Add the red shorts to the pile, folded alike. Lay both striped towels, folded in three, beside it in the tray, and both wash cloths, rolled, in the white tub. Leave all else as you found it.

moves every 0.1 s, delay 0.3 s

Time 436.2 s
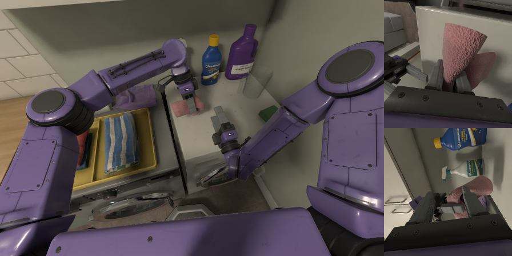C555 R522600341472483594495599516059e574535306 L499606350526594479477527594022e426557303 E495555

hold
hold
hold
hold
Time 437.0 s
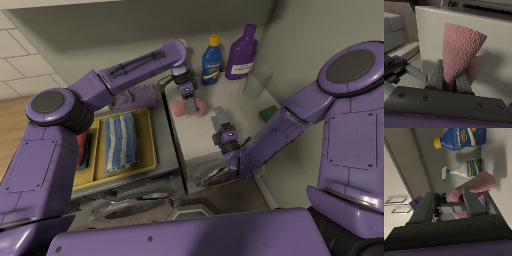C555 R522600341472483594495599516059e574535305 L499606350526594479477527594022e426557302 E495555

hold
hold
hold
hold
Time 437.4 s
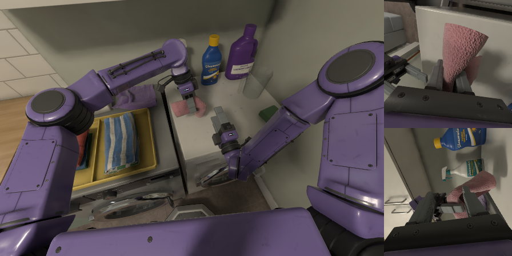C555 R522600341472483594495599516059e574535305 L499606350526594479477527594022e426557302 E495555

hold
hold
hold
hold
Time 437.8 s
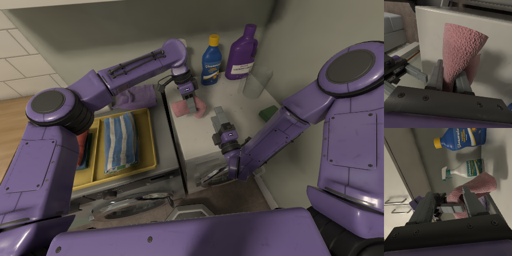C555 R522600341472483594495599516059e574535305 L499606350526594479477527594022e426557302 E495555

hold
hold
hold
hold
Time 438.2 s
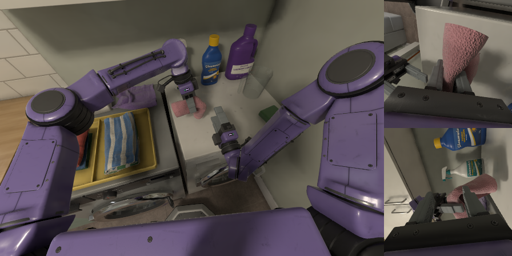C555 R522600341472483594495599516059e574535305 L499606350526594479477527594022e426557302 E495555

hold
hold
hold
hold
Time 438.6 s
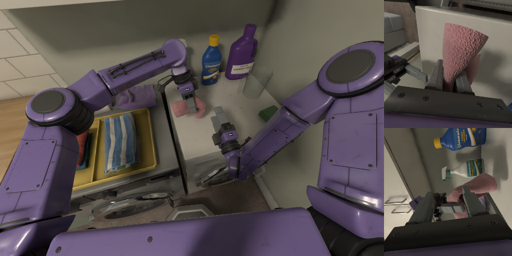C555 R522600341472483594495599516059e574535305 L499606350526594479477527594022e426557302 E495555

hold
hold
hold
hold
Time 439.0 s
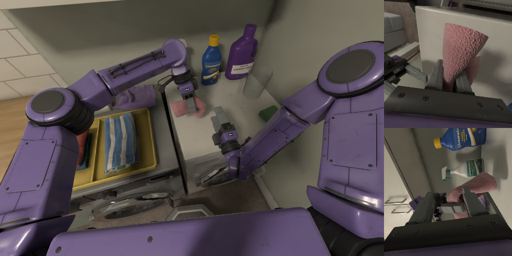C555 R522600341472483594495599516059e574535305 L499606350526594479477527594022e426557302 E495555

hold
hold
hold
hold
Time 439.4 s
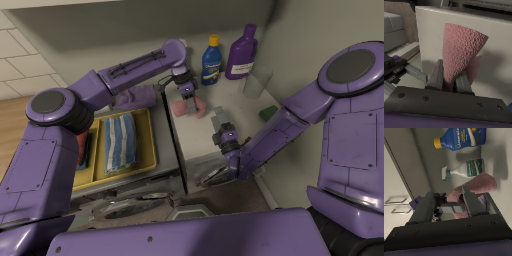C555 R522600341472483594495599516059e574535305 L499606350526594479477527594022e426557302 E495555

hold
hold
hold
hold
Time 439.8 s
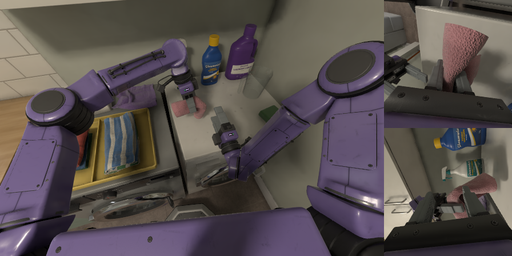C555 R522600341472483594495599516059e574535305 L499606350526594479477527594022e426557302 E495555

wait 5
L499500500
R501500500 L498500500 B500500497
R503500499500501500500 L496500500 B500500494
R505500499 L496500499 B500500490
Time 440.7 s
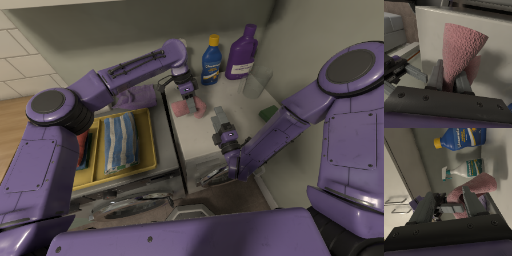C555 R522600341472483594495599516059e574535305 L499606350526594479477527594022e426557302 E495555

R507500498500502500500 L495499499500499500500 B500500487
R508500498 L493499500500498500500 B500500485
R507500499500502501500 L489499500500497500500e488503498 B500500483
R506501500 L485500499500497500500 B500500481
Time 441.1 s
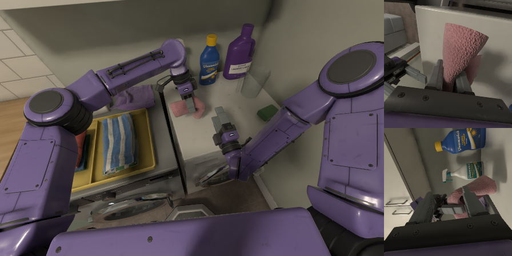C555 R523600341473483595496599516059e575535305 L498607350526594479477527594022e425557302 E495555

R505501500501502500500 L483500499500496500500 B500500479
R505501500 L481500499500496500500 B500500478
R504501500 L479500499500495500500 B500500477
R503501500500501500500 L477500498500495500500 B500500476
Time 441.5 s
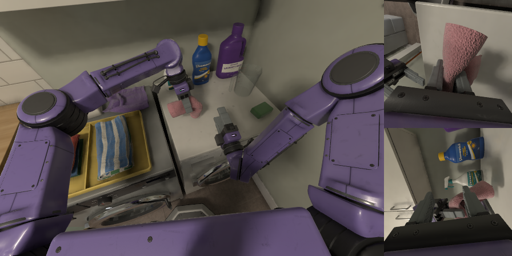C555 R525600341475483595496598517059e577536306 L493607350527594480473527593022e419558301 E495555

R502501500 L475500497500495500500 B500500476
L474500497500495500500 B500500476
L474499497500494500500 B500500477
L475499496500494500500e477501490 B500500478
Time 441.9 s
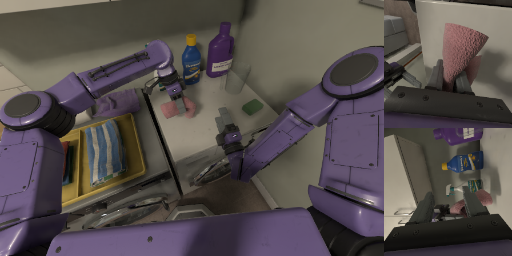C555 R526600341476482595496598517059e578537306 L486607350528594482469527591022e413557299 E495555

R499499500 L475499496500494500500e477501489 B500500480
R497499500500499500500 L476500495500495500500e479503490 B500500482
R496498499 L477500496500495500500 B500500484
R495499499 L479500495500496500500 B500500486
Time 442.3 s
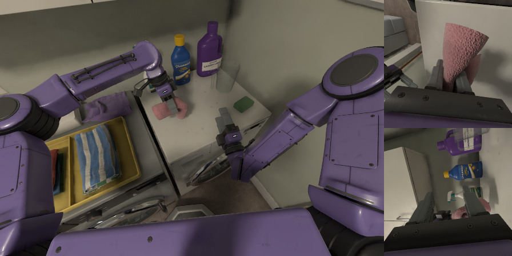C555 R526600341476482595496598517059e578537306 L477606348529594484462527588022e404556295 E495555

R495499499500499500500 L481500496500496500500 B500500489
R495499500499498500500 L484500496499497500500 B500500492
R494499501 L486500497499497500500 B500500495
R493499501500498500500 L488500497
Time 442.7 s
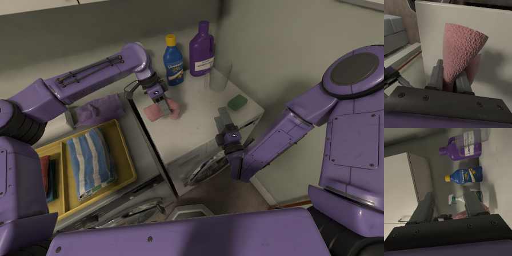C555 R525600341475483595496598517059e577537306 L471606347530594486458527587022e399557292 E495555

R492500501 L491500498500498500500
R493500501500499500500 L493500498
R496500501500499500500
hold
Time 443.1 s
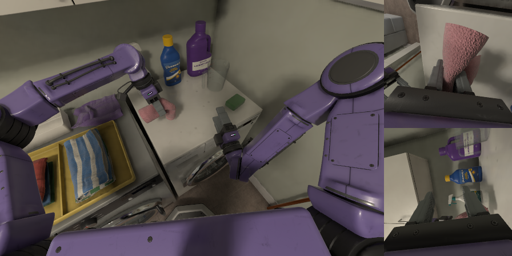C555 R523599341473483595495599517059e576536306 L467606346531594486456527585022e396556290 E495555

hold
hold
hold
E504500
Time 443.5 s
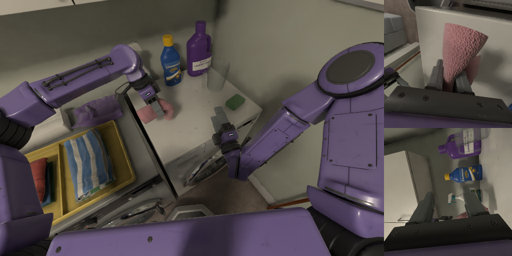C555 R522600341472483594495599516059e575536306 L466606346531594486455527585022e395556289 E495555

E522495
E552488
E585479
E609473
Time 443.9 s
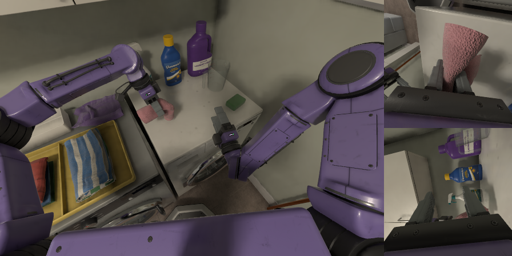C555 R524600341474483595496599517059e576536304 L468606346530594485457527586022e396556291 E496555

E615472
E600476
E568484
hold
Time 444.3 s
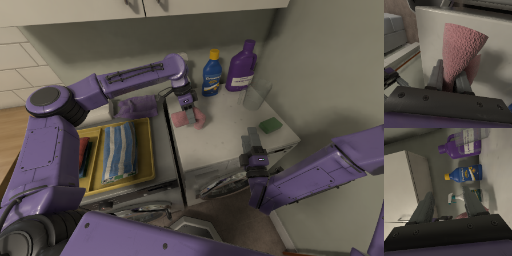C548 R569602317518483597503599517059e600538262 L521609347521594474498527596022e432559328 E522548

hold
hold
hold
hold
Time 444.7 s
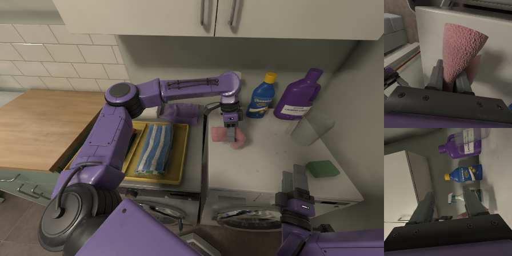C546 R582602303534483592506599516059e603538243 L540609341516594470515527595022e450559338 E532546

hold
L493497503502499501500
L485493508505499501500
L475488514508498502500
L466484518511497503500
L461484522512496504500e469490495
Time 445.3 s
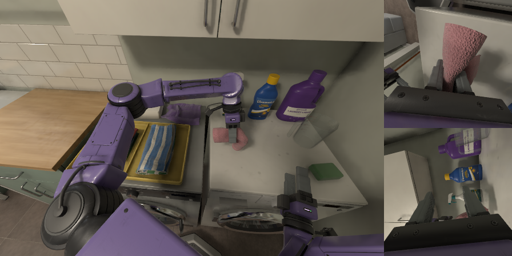C546 R583602303535483592506599516059e603538243 L539609341516595472515526596022e448559338 E532546

L458484524513496504500e468492494
L457486526513496504500e468494493
L456488528513497505500e468495492
L455491529513497505500e467498491
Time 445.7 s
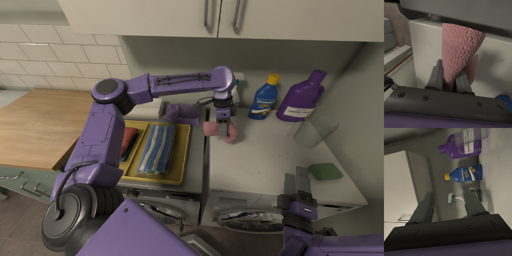C546 R583602303535483592506599516059e603538243 L526603349513598487510512599022e439555336 E532546

L454493530512497505500e468501491
L452494532512497505500e467504490
L449495535512498505500
L447496537513498505500
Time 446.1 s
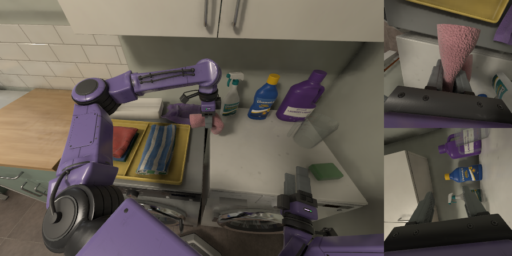C546 R583602303535483592506599516059e603538243 L513600357509600500506499600022e428554334 E532546

L446496538513498505500
L446497539513498505500
L446496540513498505500
L446497541512498505500e474516487
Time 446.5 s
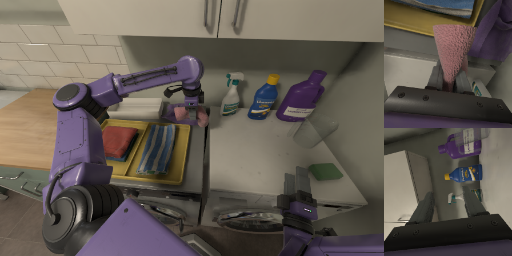C546 R583603303535483592506599516059e604539243 L495599369503599515504485599022e417556330 E532546

L447497541512498505497
L449497541512498505500
L451497541513498505500
L454498540512498505500
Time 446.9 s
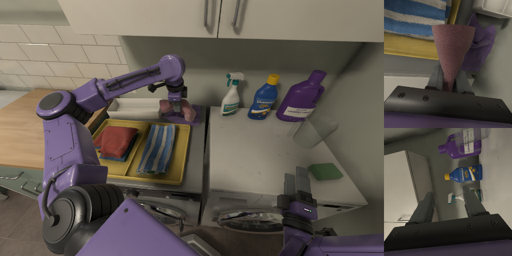C546 R583603303535483592506599516059e603539243 L478598382498596528503472596021e408561325 E532546

L456499540511497504500
L457499541509497504500
L457500542508497504500
L458500542508498504500
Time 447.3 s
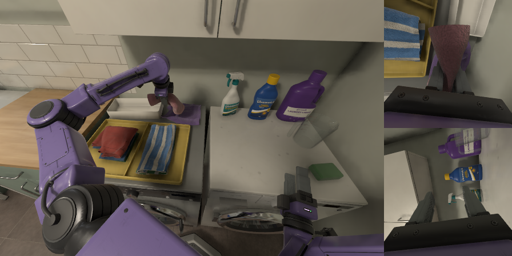C546 R583602303535483592506599516059e603538243 L462597396492591541503459591021e402564322 E532546

L459500542508498504500
L461500541508497503500
L464500540508497503500
L468500536508497503500
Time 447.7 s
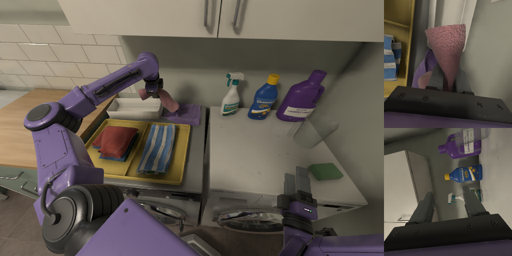C546 R583602303535483592506599516059e604538243 L446597411486586549502451587021e401565321 E532546

L473500532507498504500
L478501527506498503500
L483502522504498503500
L486505518502498502500e507503506
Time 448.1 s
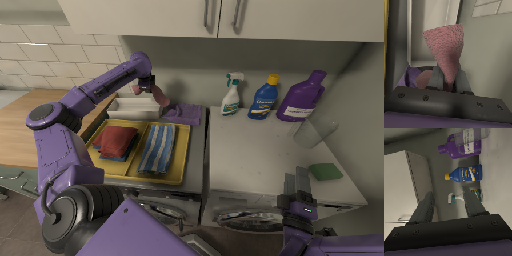C546 R583603303535483592506599516059e604538243 L436598422482582554501445584021e402565321 E532546

L489508515500499502500
L491511512498499502500
L492513510497499502500
L495512507
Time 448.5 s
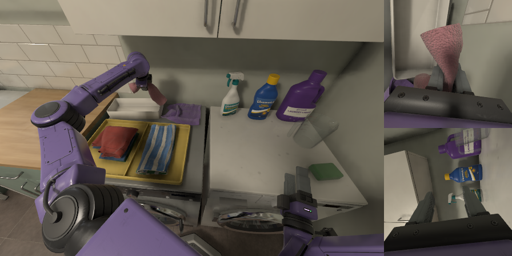C546 R583602303535483592506599516059e603538243 L430599429479580556501443582021e405565324 E532546

L497510504498499501500
L499507501
hold
L500501500
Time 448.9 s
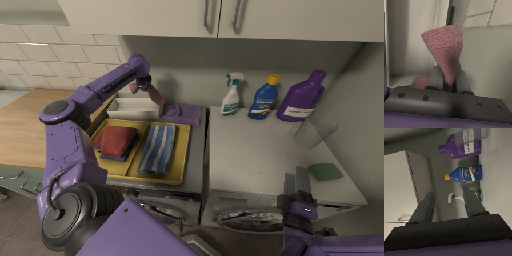C546 R583602303535483592506599516059e603538243 L428603431477581553501445584021e407566325 E532546

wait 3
L497501500
L493502500
L487504500499500500500
L484506500498500500500
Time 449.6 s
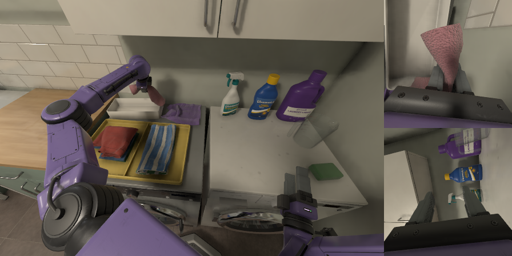C546 R583602303535483592506599516059e603538243 L428604432476581553501446584021e408566326 E532546

L482508500497500500500
L482509499
L482510499498500500500
L483511499498500500500
